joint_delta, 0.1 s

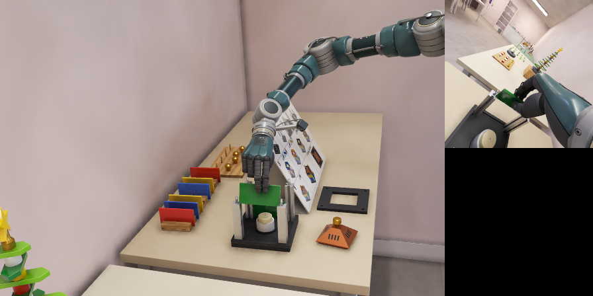R joints 57 69 -78 89 131 -23 -65, 586 -267 169, 29 22 -93, 66 66 36, 2, tips 15 38 124, 24 55 125, 6 55 125, -10 42 56, -22 41 51. Torso joints 814. Base. Camera 1201 637 714, -46 -81 -36, -85 52 -9

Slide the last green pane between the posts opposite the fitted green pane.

R565498430513408513623498t501509497i499495498m500495498r500500500l501499501 B500500500
